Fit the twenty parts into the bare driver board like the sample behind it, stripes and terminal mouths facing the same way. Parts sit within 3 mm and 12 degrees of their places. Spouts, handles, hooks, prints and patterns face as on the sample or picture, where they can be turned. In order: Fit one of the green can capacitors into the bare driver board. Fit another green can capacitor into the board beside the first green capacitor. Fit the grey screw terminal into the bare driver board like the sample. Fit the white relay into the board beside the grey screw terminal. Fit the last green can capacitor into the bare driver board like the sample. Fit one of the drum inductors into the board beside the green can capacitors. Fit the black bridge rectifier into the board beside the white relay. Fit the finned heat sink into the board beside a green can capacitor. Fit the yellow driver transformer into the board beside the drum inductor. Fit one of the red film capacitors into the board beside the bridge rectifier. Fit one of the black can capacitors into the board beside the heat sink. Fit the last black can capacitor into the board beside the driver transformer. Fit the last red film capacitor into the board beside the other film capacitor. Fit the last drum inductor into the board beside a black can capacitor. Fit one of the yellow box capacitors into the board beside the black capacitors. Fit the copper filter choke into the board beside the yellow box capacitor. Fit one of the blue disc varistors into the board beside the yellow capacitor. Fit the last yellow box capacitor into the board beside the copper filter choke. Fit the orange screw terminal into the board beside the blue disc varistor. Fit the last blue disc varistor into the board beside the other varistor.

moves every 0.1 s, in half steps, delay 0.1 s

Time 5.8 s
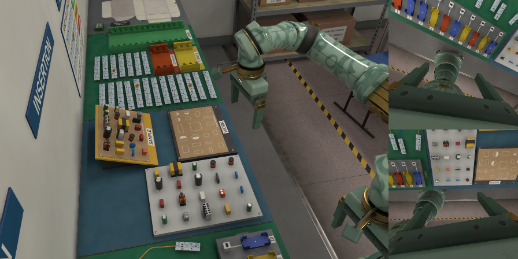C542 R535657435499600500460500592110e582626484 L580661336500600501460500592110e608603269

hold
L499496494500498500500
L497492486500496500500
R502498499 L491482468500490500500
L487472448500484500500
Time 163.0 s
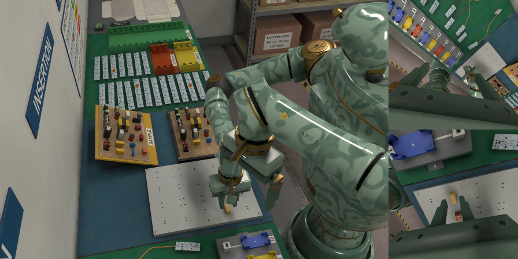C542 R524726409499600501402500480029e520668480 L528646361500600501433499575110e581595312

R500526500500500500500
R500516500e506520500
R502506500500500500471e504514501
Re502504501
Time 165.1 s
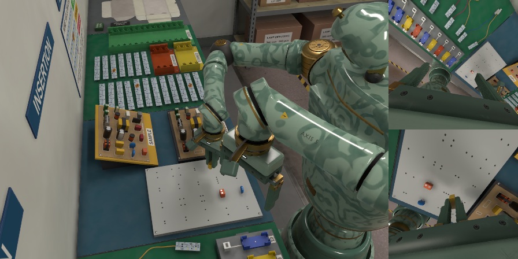C542 R512715445499600500424499565012e526656515 L528647361500600501433499575110e581595312

R468502593500568500500
R469506588500562500500
R475520572502546500500
R483534554502528500500
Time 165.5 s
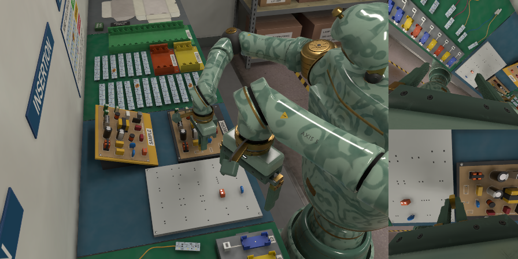C542 R505716465499600500467500595012e535653530 L528646361500600501433499575110e581595312

R491542529500512502500
R499540511500504502500
R500528502
R500516498
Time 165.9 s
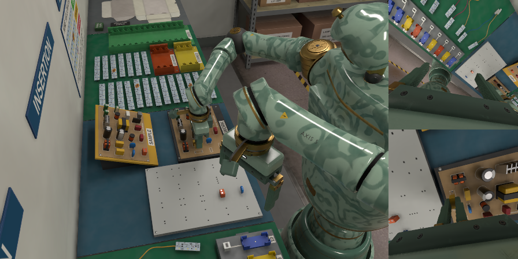C542 R503724473499600501481499598012e539656533 L528646361500600501433499575110e581595312

R501508498
R502502500
hold
hold
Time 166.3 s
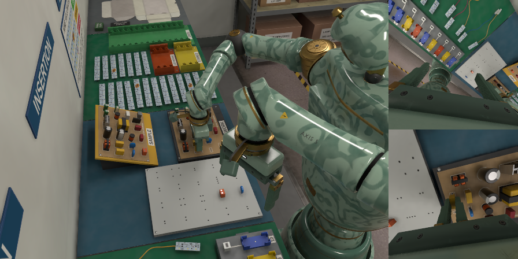C542 R503727473499600501480499598012e539657533 L528646361500600501433499575110e581595312

R502502500
R502506501
R500508500
R498510500
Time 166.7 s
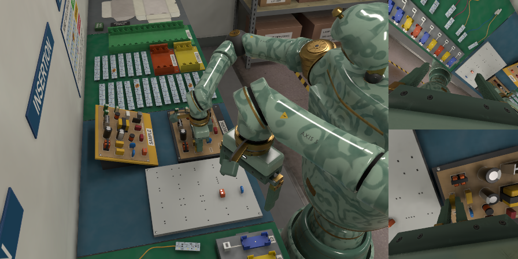C542 R503728473499600501480499598012e539657533 L528647361500600501433499575110e581595312

R500512500
R502512500
hold
R502502500
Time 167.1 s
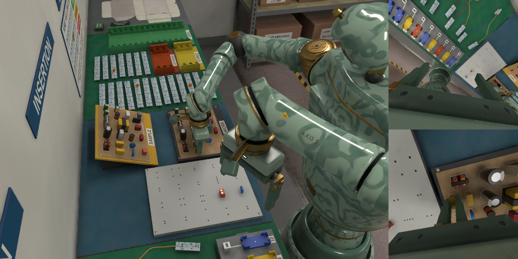C542 R503730473499600501480499598012e539658532 L528646361500600501433499575110e581595312

hold
hold
hold
R502502500500500500510
R502502500500500500507
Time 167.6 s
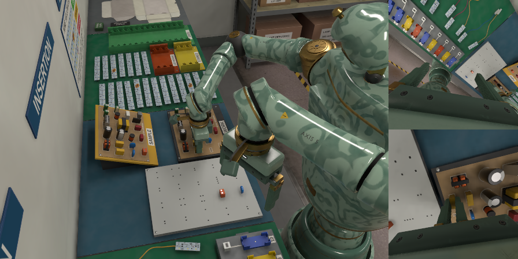C542 R503730473499600501480499598012e539658532 L528646361500600501433499575110e581595312

hold
hold
R502494500
R500486502
R500472502
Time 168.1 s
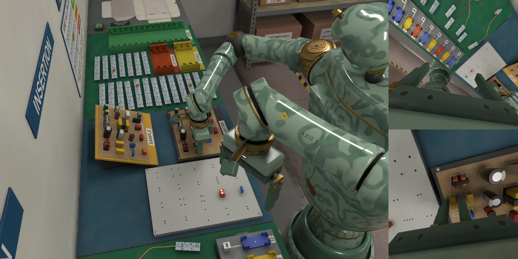C542 R503730473499600501480499598020e539658532 L528646361500600501433499575110e581595312

R500456500500498500500
R508448482500490500500
R519452454500474500500
R528464429500456500512
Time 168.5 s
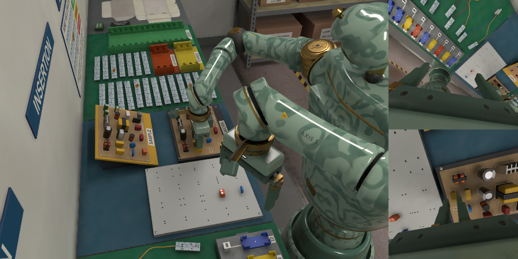C542 R504721471499600500477499597019e538655533 L528646361500600501433499575110e581595312

R532482416500438498500
R537494410500426498500
R537498408500422500500
R537500408500424500500
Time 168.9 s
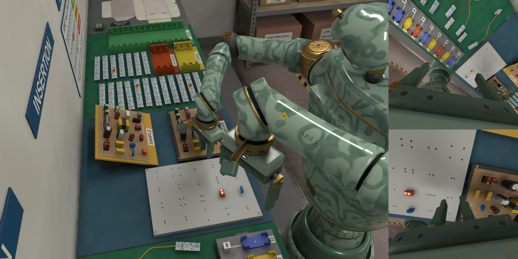C542 R510717454499600500438499578031e530656522 L528647361500600501433499575110e581595312

R537500410500424500500
R534504415498422500500
R531510426498424500500
R525520442500430500500
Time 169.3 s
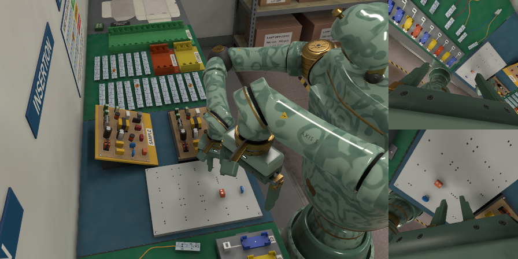C542 R518717434499600500405499531031e522659505 L528646361500600501433499575110e581595312

R517528461500440500500
R509526479498454500500
R504520493498474500500
R501512498498488500500
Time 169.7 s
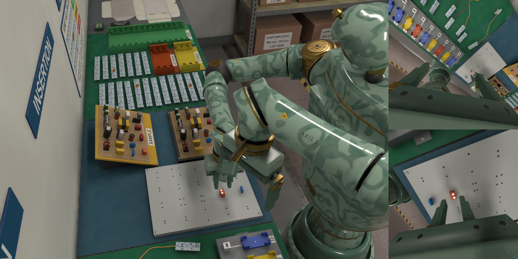C542 R521722425499600501401499485031e521665496 L528647361500600501433499575110e581595312

hold
hold
hold
R500510502
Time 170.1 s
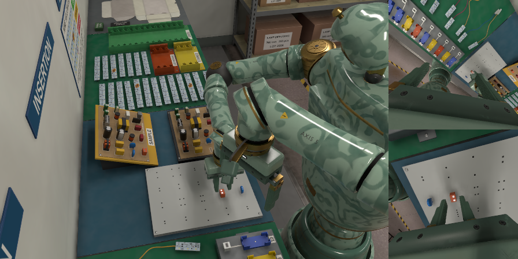C542 R521724424499600500402499480031e522667496 L528647361500600501433499575110e581595312

R500522502
R502528500
R500526500
R500516500
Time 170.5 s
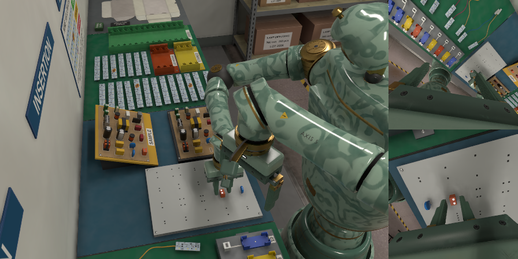C542 R521729424499600500402499480031e523670496 L528647361500600501433499575110e581595312

R500506500500500502470
hold
R502500500
hold
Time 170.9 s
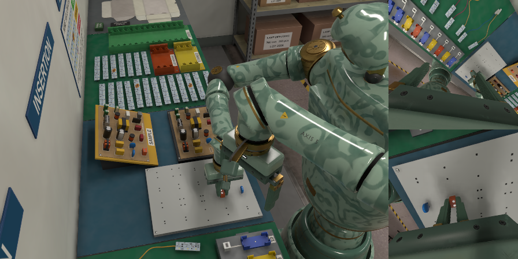C542 R521731424499600500402499480014e523671496 L528646361500600501433499575110e581595312

R502498500
R502492500
R500480500
R500464502e494482501
R500450506e491472506
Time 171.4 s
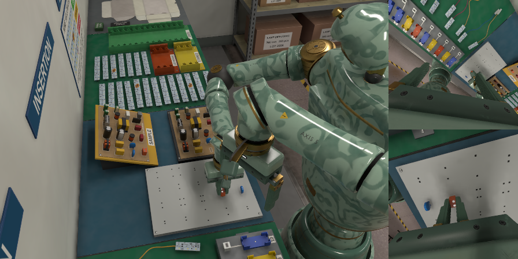C542 R521728424498600500402499480014e522670496 L528647361500600501433499575110e581595312

R501442529e495462528
R502444555e503460553
R504464580501502498500e518472578
R506486596
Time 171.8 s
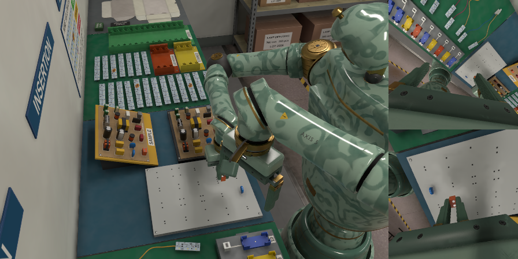C542 R521716432498600500402498480014e522663502 L528647361500600501433499575110e581595312

R505496602
R503500602
R505502602
R505502600
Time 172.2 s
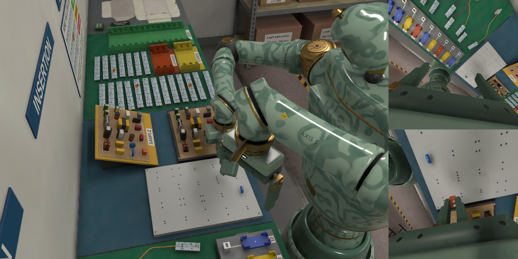C542 R522715454499600500402499481014e531659523 L528647361500600501433499575110e581595312

R504502598
R506506596500500500500
R504520580
R503534559
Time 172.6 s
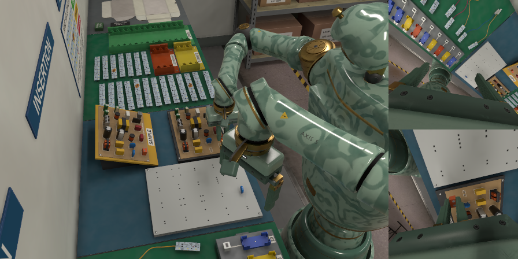C542 R524717475499600500402499481014e547656541 L528646361500600501433499575110e581595312

R502542532
R501540510
R500530500
R502518500
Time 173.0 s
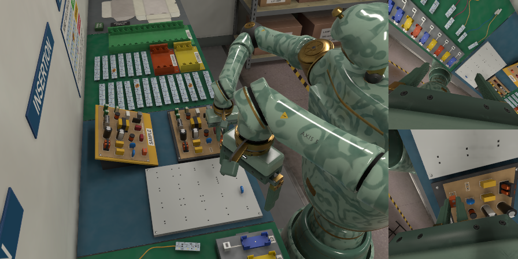C542 R524725481499600501402500481014e554656545 L528647361500600501433499575110e581595312

R502508500
hold
hold
hold
R500502500
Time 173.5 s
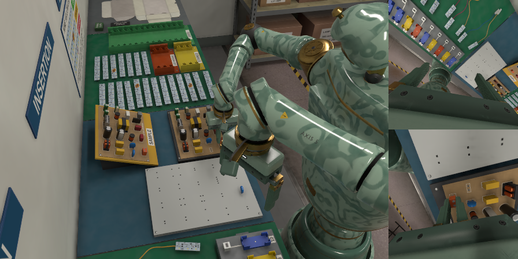C542 R524727481499600501402499481014e554657545 L528646361500600501433499575110e581595312

R500508502
R500510500
R500508498500500502500
R501510498
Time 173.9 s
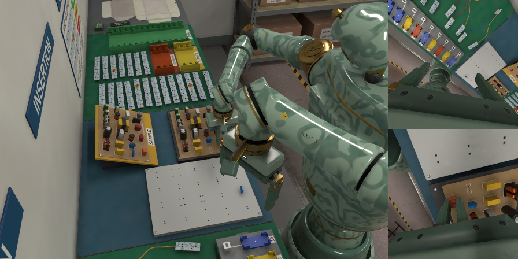C542 R524729481499600501402499481014e554658545 L528646361500600501433499575110e581595312

R502512500
hold
R500502500
hold
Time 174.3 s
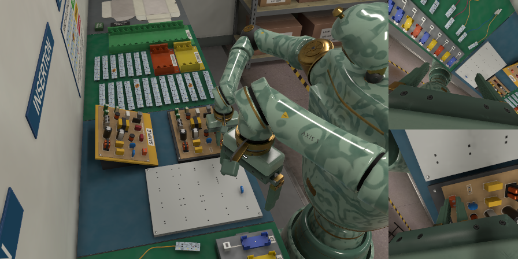C542 R524730481499600501402499481014e553658544 L528646361500600501433499575110e581595312

hold
hold
R500502500500500500510
R500502500500500500507
hold
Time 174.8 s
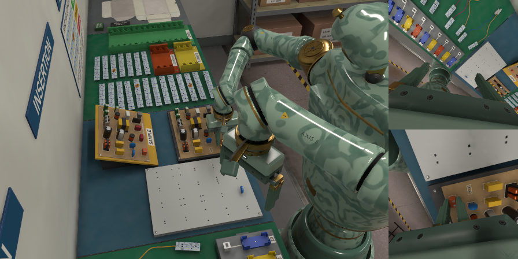C542 R524730481499600501402499481024e553658544 L528647361500600501433499575110e581595312

hold
R502494500
R502486500
R500470500
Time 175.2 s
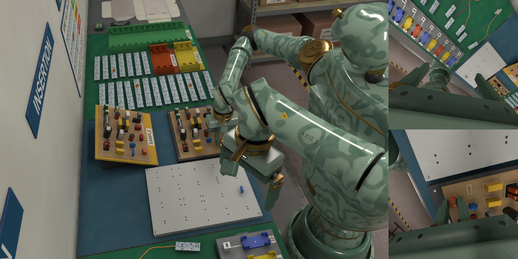C542 R524730481499600501402499480021e553658544 L528646361500600501433499575110e581595312

R500452500
R505446480
R516450449
R522464422500500500503
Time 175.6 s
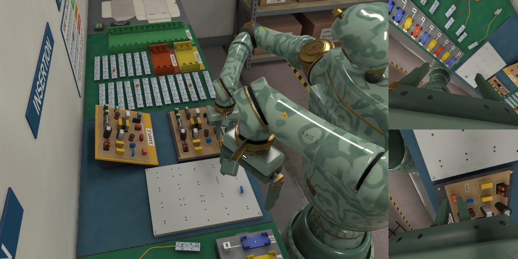C542 R525720478498600501402499481021e553656544 L528646361500600501433499575110e581595312

R524484407
R526496401
R528500398
R528498398500500498500
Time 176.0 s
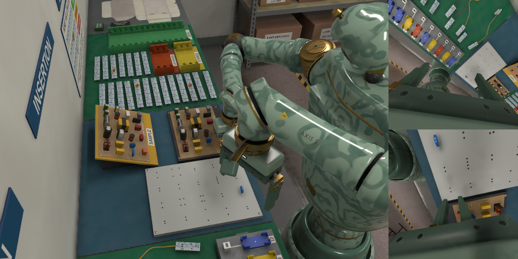C542 R530717457498600501402498480024e538660531 L528647361500600501433499575110e581595312

R527498402
R526502407
R523510418
R517520436
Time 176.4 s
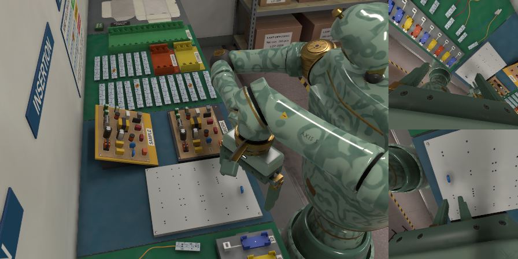C542 R535717436499600501402499481024e525663509 L528646361500600501433499575110e581595312

R512528458
R508528475
R503520489
R501512498
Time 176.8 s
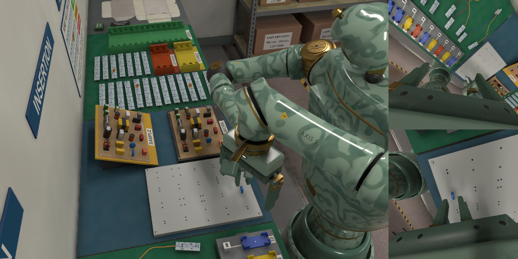C542 R537723428499600500402499481024e522667498 L528646361500600501433499575110e581595312

hold
hold
hold
R500510500
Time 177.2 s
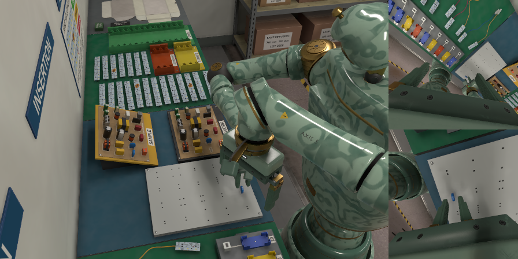C542 R537724428499600500402499481024e523669498 L528646361500600501433499575110e581595312

R500522500
R500528500
R502526500
R502518501
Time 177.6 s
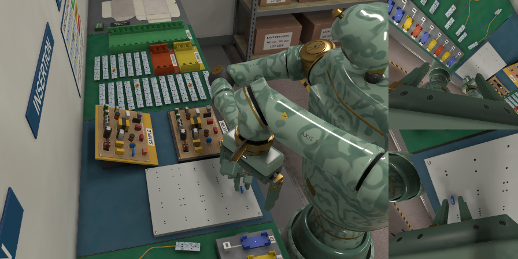C542 R537729428499600500402499481024e524671498 L528647361500600501433499575110e581595312

R500508502500498500477
R500502500
hold
hold
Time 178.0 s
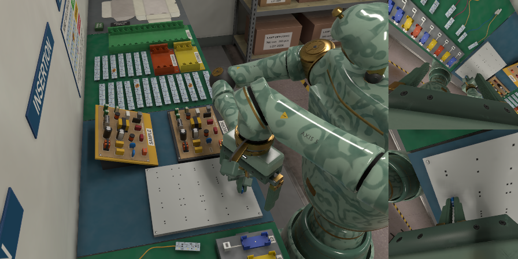C542 R537731428499600500402499480006e524673498 L528646361500600501433499575110e581595312

R500498502
R500490502
R500478500
R500460500
R500446506
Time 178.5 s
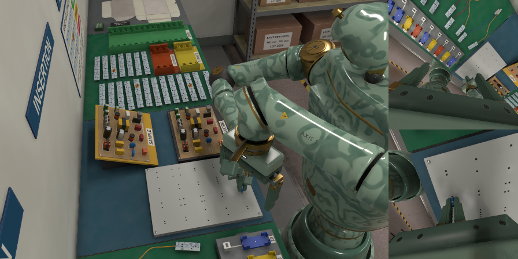C542 R537728428499600500402499480006e524672498 L528647361500600501433499575110e581595312

R486442533e496460532
R470448561e510462565
R459468583e527472590
R454488594e543484598
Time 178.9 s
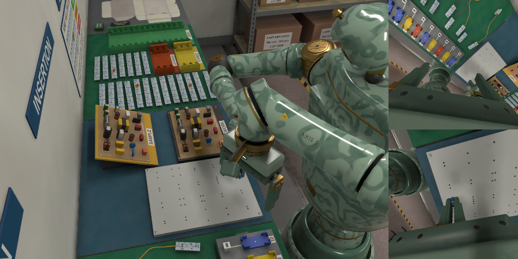C542 R534717434499600500402499480006e523663506 L528647361500600501433499575110e581595312

R453498599e553490596
R451502599
R452502597
R454504594
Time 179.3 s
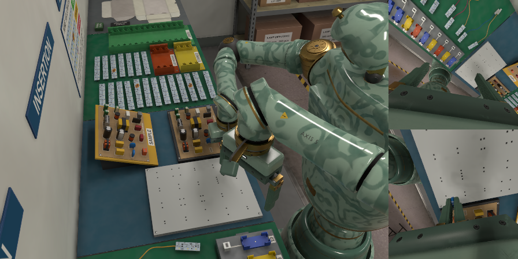C542 R524715456500600500402500480006e534660527 L528647361500600501433499575110e581595312

R460518580
R469532564
R482542535500502502500
R495544512
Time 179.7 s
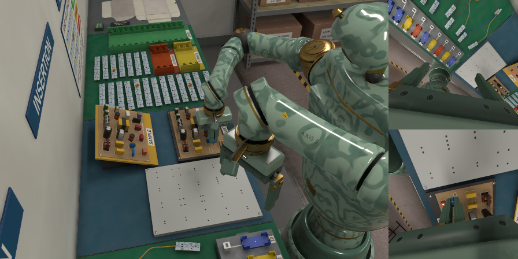C542 R515719474500600500402500480006e545658538 L528646361500600501433499575110e581595312

R500532500500500502500
R501520498
hold
hold
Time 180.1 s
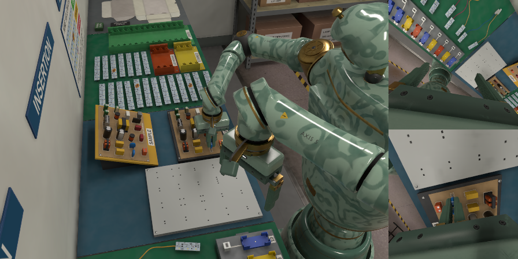C542 R514727475499600501402499480006e546661538 L528646361500600501433499575110e581595312

hold
hold
R500504502
R500508502
R502510500
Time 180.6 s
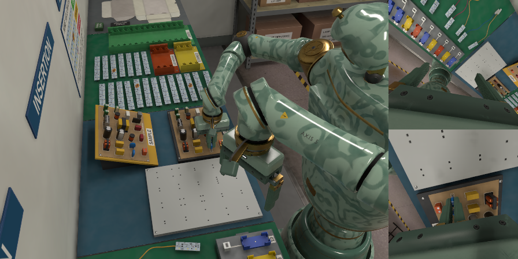C542 R514727475499600501402499480006e546661538 L528646361500600501433499575110e581595312

R501510498
R501512498
R502512500
hold
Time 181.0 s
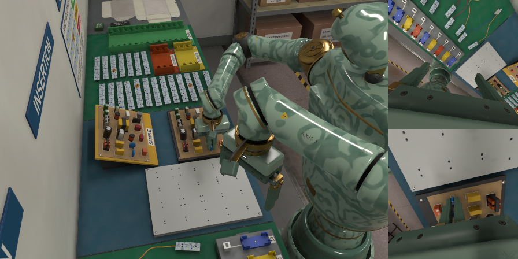C542 R514730475499600501402499480006e546663538 L528646361500600501433499575110e581595312

R502502500
hold
hold
hold
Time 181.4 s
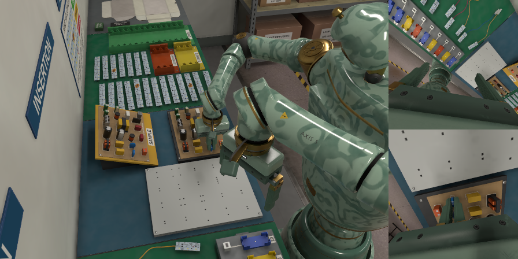C542 R514730475499600501402499480006e546663538 L528647361500600501433499575110e581595312

R502502500500500500510
R502502500500500500507
hold
hold
R500492500
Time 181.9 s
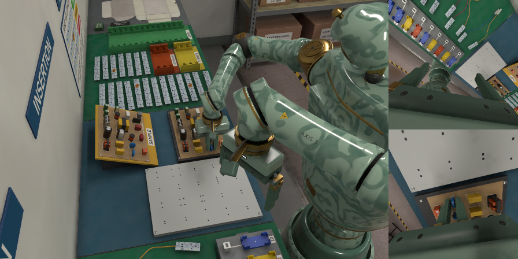C542 R514730475499600501402499480013e546663538 L528647361500600501433499575110e581595312

R500484500
R500470500
R500452500
R499432502
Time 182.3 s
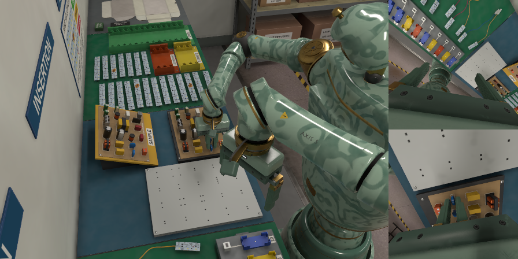C542 R514727475499600501402499480013e546661538 L528646361500600501433499575110e581595312

R498414507
R494404516502500500540
R488402528502500500540
R481408540500500498540
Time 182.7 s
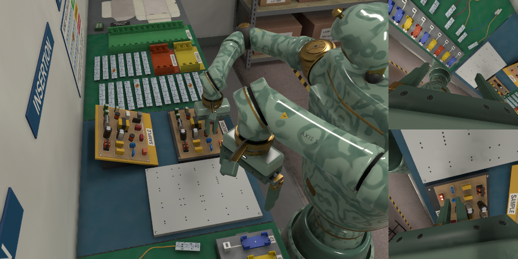C542 R514709477498600501402498480019e546654540 L528646361500600501433499575110e581595312

R476416551500500498511
R475424556
R474430554
R477442549
